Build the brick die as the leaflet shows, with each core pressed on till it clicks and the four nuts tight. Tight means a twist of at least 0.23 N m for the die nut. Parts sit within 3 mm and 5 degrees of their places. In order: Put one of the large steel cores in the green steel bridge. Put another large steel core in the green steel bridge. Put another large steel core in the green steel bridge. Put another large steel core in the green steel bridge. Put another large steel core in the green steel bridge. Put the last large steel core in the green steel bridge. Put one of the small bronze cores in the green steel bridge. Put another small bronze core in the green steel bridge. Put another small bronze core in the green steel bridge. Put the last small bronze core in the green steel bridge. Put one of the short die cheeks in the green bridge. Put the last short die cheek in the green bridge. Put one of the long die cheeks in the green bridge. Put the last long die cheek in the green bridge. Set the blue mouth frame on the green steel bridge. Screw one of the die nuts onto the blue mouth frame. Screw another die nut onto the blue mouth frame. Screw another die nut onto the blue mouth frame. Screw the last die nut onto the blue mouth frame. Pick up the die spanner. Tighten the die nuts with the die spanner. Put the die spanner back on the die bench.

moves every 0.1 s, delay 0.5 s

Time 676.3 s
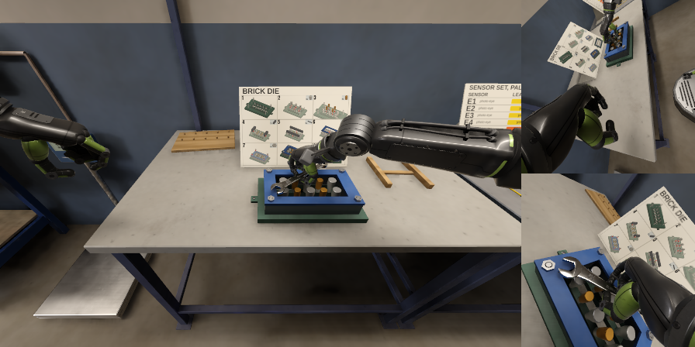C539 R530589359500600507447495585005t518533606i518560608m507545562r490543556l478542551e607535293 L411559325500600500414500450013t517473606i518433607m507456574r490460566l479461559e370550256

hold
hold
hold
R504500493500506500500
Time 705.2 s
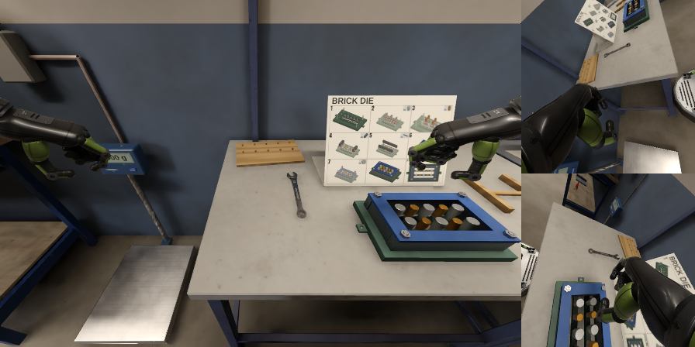C539 R590559326500600499413501549025t517519606i517575607m507543574r490541565l479539559e632542254 L410559325500600500414500450013t517473606i518433607m507456574r490460566l479461559e369550256

done
